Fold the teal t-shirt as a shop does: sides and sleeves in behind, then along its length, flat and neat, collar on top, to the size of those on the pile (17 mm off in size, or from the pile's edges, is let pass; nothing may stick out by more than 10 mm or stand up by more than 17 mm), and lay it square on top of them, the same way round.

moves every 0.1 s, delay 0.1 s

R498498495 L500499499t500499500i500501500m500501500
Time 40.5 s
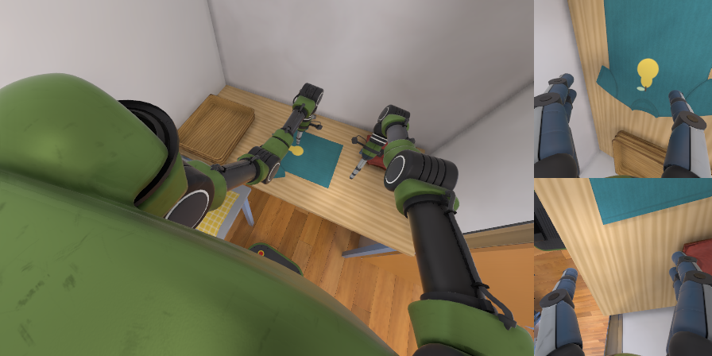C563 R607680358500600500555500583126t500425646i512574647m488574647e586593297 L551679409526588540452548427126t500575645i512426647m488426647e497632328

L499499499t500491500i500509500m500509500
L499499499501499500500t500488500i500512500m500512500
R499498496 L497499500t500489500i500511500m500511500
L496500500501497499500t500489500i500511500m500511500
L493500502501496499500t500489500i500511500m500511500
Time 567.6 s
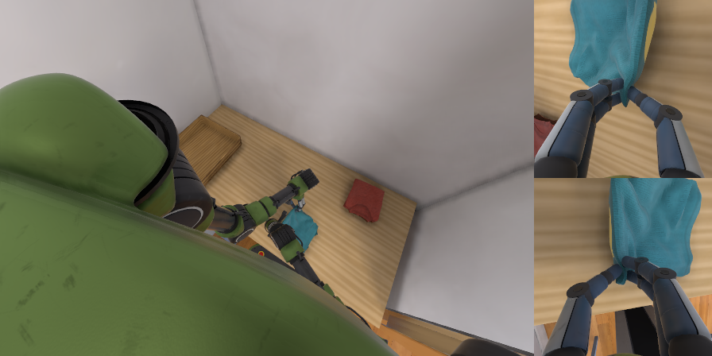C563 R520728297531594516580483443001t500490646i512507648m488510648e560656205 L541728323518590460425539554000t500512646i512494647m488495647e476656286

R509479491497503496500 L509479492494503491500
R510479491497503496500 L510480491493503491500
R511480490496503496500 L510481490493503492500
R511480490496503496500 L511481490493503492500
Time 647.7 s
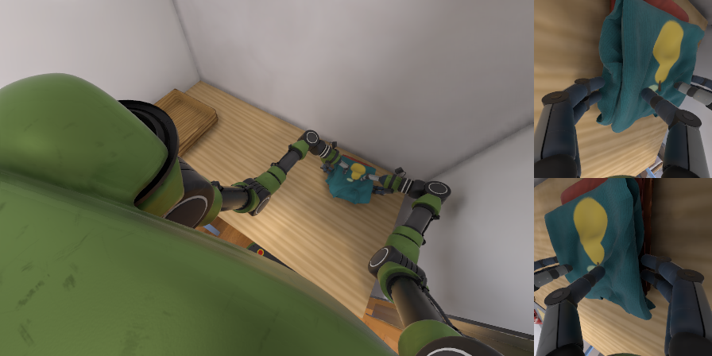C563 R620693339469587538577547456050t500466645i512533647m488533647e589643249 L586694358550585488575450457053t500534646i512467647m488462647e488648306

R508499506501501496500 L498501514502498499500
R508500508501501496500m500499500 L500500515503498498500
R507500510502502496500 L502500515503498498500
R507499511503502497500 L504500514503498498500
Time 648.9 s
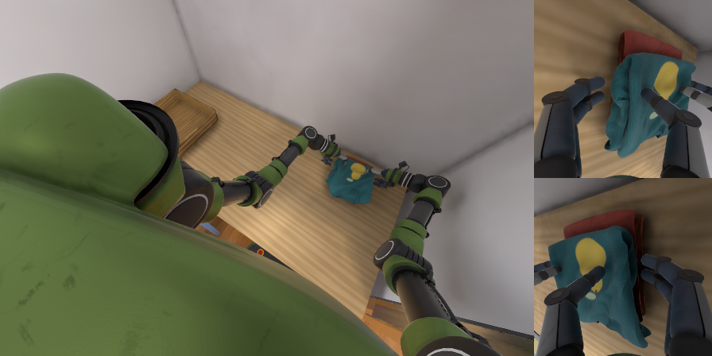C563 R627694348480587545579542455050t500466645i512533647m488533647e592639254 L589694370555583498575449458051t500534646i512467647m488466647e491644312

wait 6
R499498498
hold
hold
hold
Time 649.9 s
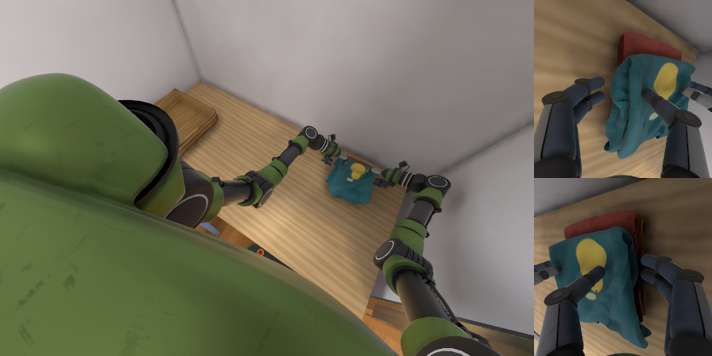C563 R627693348480587545579542455050t500466645i512533647m488533647e592639254 L589694370555583498575449458051t500534646i512467647m488466647e491644312

R499498499500500499500i500499500 L499499499t500499500m500501499
R498498499t500504500i500497500m500497500 L498498499501501500500t500496499i500503500m500504499
R498496498501499498500t500502500i500498500m500498500 L497496498502501500500t500498500i500502500m500502500
R498494497502498497500t500504500i500497500m500497500 L496494497504502500500t500496500i500503500m500503500
R498491495503497495500t500499500i500499500m500499500 L495491496505503500500t500500501i500501500m500501500
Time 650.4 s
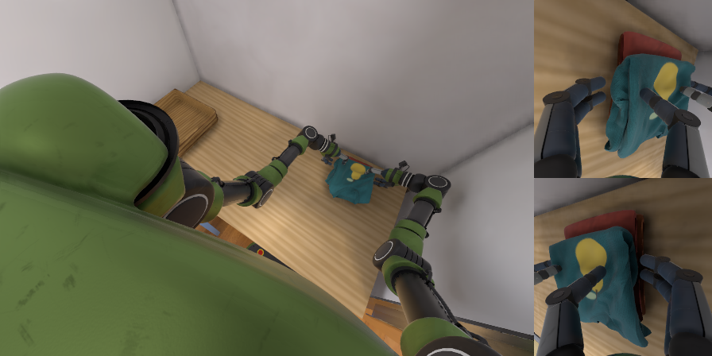C563 R627693348481587545579541455046t500468645i512531647m488531647e592639253 L589694370555583499575450457046t500532645i512469647m488469646e491645312

R497489494503496494500t500499500m500501500 L494489495507504500500t500501500m500499500
R496487492504494492500m500501500 L492486494510505501500m500499500
R495485490505493490500 L491485492512507501500
R494485488505492488500 L490485490514508502500
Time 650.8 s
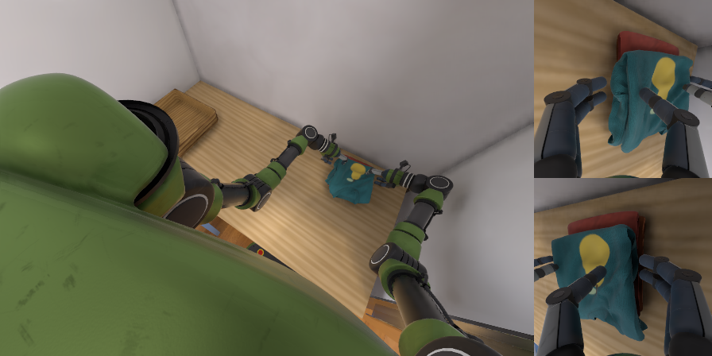C563 R626690346484587547584537460046t500468645i512530647m488531647e589642251 L587691369555584503573454450046t500532645i512469647m488469647e489646309

R493487486505490486500 L490487487515510503500
R492490485505489484500 L490490485517510504500
R492492483505489483500 L490492484518511504500
R491495482505489483500 L490494483518511504500
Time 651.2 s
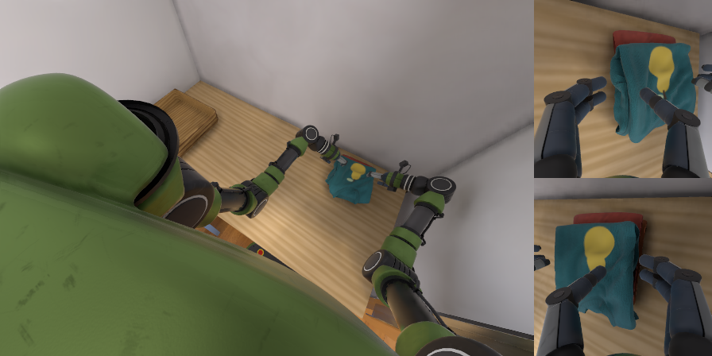C563 R625685342493585552593524472046t500468645i512530647m488531647e585646246 L584686366553584513568467435046t500532645i512469647m488469647e486649304

R491496482505489484500 L490495483518511504500
R491497482505488484500 L490496483518511504500
R492497482505488483500 L491497483518511505500
R492497482505488483500 L491497483518511505500
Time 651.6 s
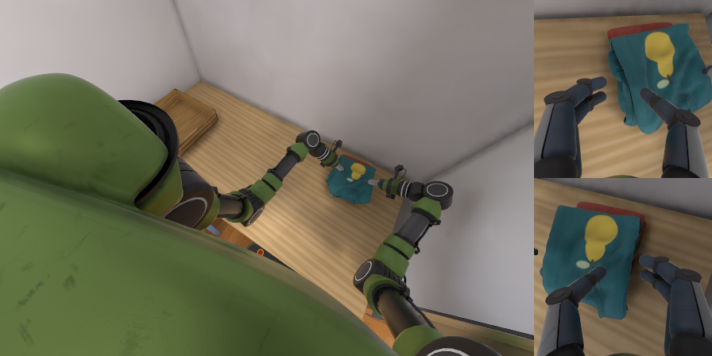C563 R622684336503582557599506486046t500468645i512530647m488531647e579650240 L581685360552582524559486421046t500532645i512469647m488469647e483652298

R491497482504489483500 L490497482518511505500
R491498482504489483500 L490497482518511504500
R491498482505489483500 L490497483518511504500
R491498482505488483500 L490498483518511504500
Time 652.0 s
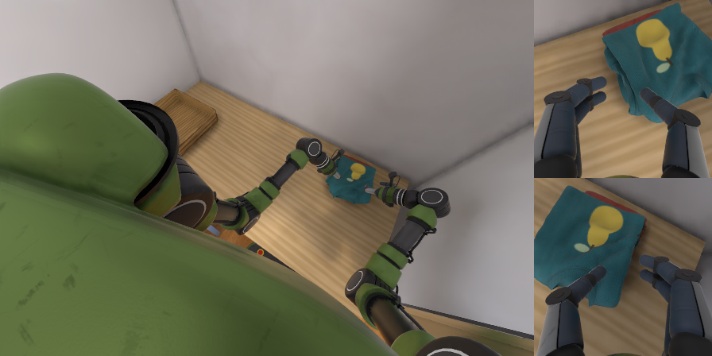C563 R619683330512577563599483501046t500468645i512530647m488531647e571654232 L577684354551578537547510412046t500532645i512469647m488469647e477655290

R491498482505488483500 L491497483518511504500
R491499482505489483500 L491498482518511505500
R491500482505489483500 L491499481518511505500
R491501482503488483500 L492501480517512506500
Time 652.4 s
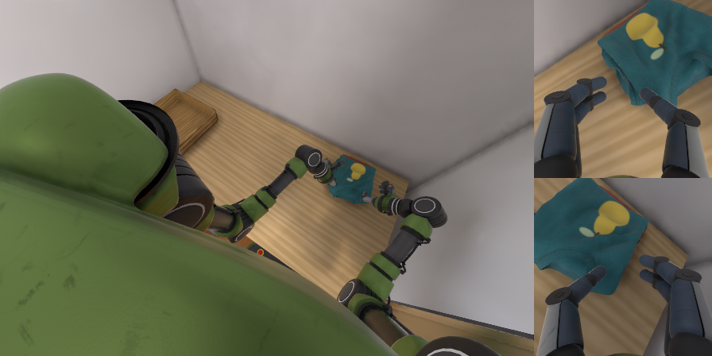C563 R617682325517570569593465512046t500468645i512530647m488531647e566655227 L575683349553572545535529411046t500532645i512469647m488469647e474656286

R490502482501487483500 L493502480517513507500
R490504482500487483500 L494504479516513508500
R489505481500487484500 L494504479516513508500
R489506481500487484500 L494506478515512508500
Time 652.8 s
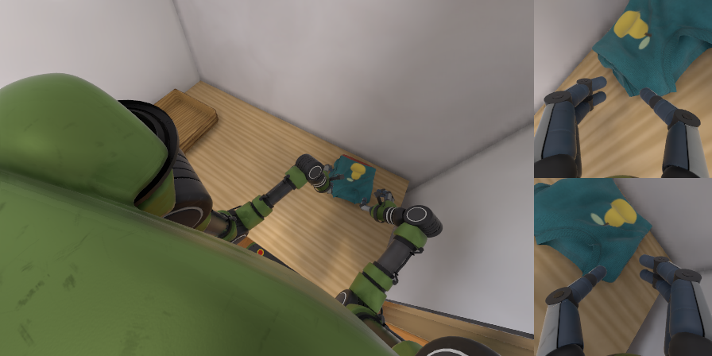C563 R614683319521565573581447524046t500468645i512530647m488531647e559657221 L572683343555566551519550415046t500532645i512469647m488469647e469657281

R489506481500487484500 L494505478515512508500
R489507482500487483500 L494507479515513509500
R489508483500487483500 L495507480516513509500
R490510485500487483500 L497509481515513508500
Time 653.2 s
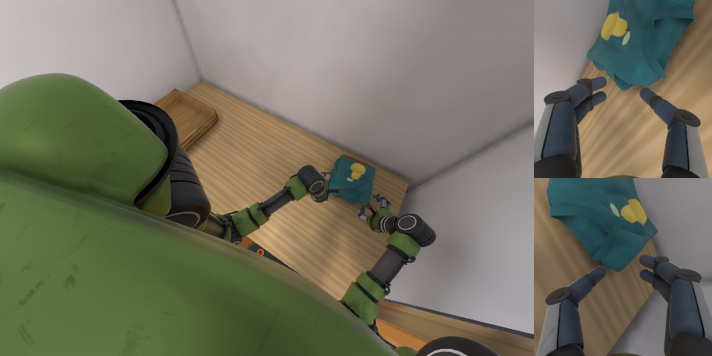C563 R610686312521560577562431537046t500468645i512530647m488531647e551657212 L570686335557561555498568426046t500532645i512469647m488469647e464657277

R491512487500487484500 L499511483515512508500
R493514490500488486500 L500514486513511507500
R494515493499490489500 L501515489511510506500
R495515496499492491500 L502515492508509505500
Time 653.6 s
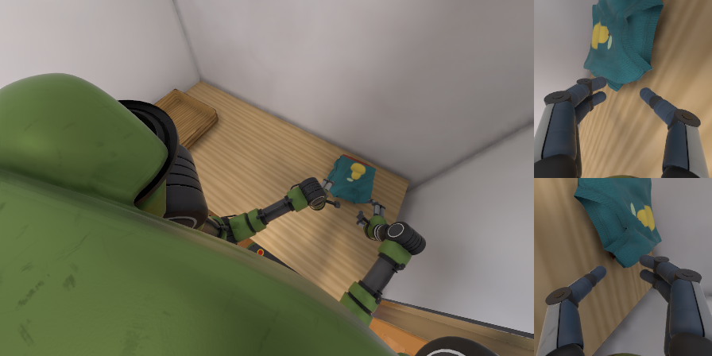C563 R608689308520556580544422544046t500468645i512530647m488531647e548657208 L570689330559557557484578439046t500532645i512469647m488469647e461657276

R496514498499493493500 L503514494506507504500
R497511499500494494500 L502511496505505503500
R498508499500496496500 L502508497503504502500
R498504499500498497500 L501504498502503502500
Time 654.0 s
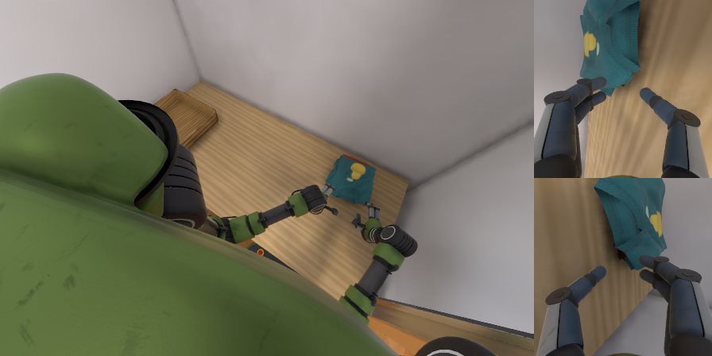C563 R606695307517555581531418549046t500468645i512530647m488531647e546656205 L571695327562555556474582449046t500532645i512469647m488469647e461657275

R498502500 L500503499
R499501500500499499500
L499500499501500500500
hold
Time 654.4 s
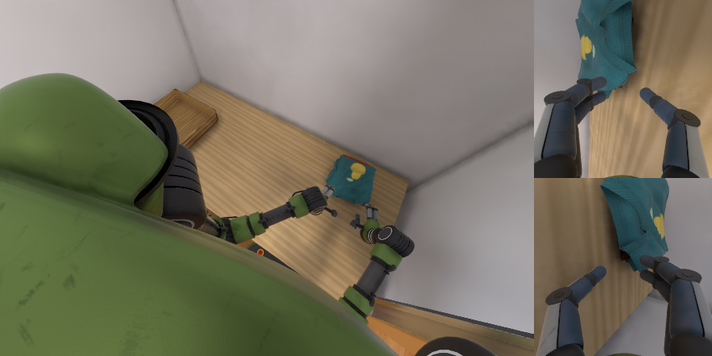C563 R606696307517555582529418550046t500468645i512530647m488531647e546656205 L572696327562556556471582450046t500532645i512469647m488469647e461657275

hold
hold
R500498500 L500500500
R501498500 L500500501
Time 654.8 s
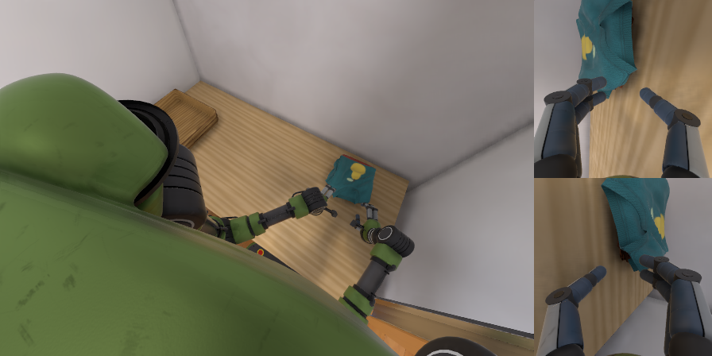C563 R606696307517555582528418550046t500468645i512530647m488531647e546656205 L571696327562555556471582451046t500532645i512469647m488469647e461657275

R503498501 L501500502501500499500
R506497502 L501500503
R509496503501500499500 L502501505502500499500
R511495504 L502502507503500498500
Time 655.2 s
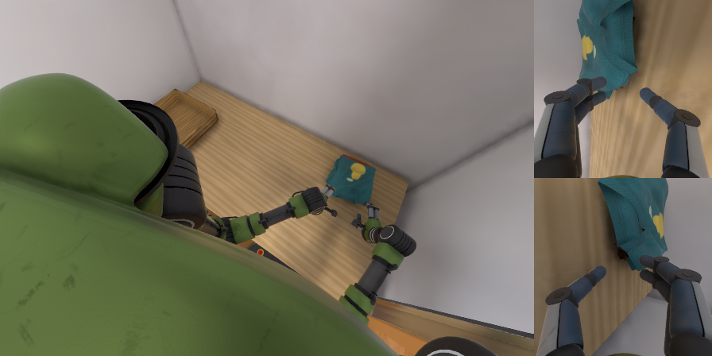C563 R608695308517555582528418549046t500468645i512530647m488531647e546656206 L572696328562554556472583451046t500532645i512469647m488469647e461657275

R512495504 L503502508503500498500
R513495505501500500500 L503502507503500498500
R513495505 L503502507503500498500
R513495505501500499500 L503502507503500498500
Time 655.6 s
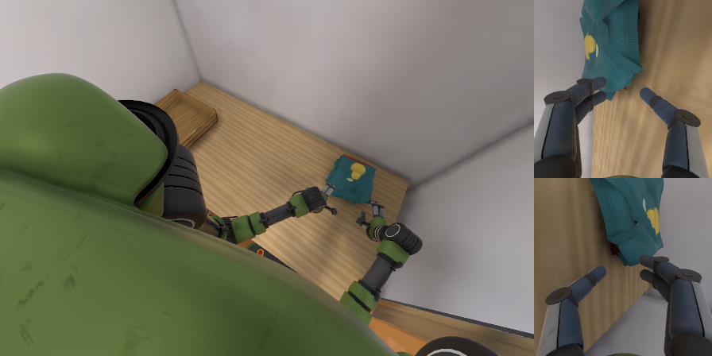C563 R612694310517554582528417549046t500468645i512530647m488531647e549657209 L573697331563551558474585454046t500532645i512469647m488469647e462657276

R512495505 L503502508503500498500
R512496506501501499500 L503501507503500498500
R510497508 L503500507
R509496511 L503499507
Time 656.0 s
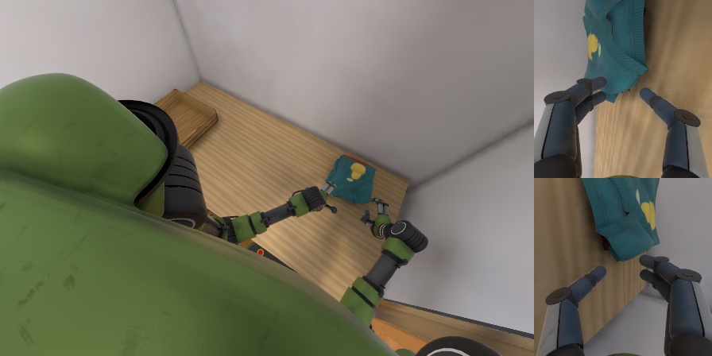C563 R617692312518553583527416547046t500468645i512530647m488531647e552657213 L575698334565547560476587458046t500532645i512469647m488469647e463657276

R508497512 L503499507
R508498512 L502499507
R508498512 L502498507
R508497512 L503498507
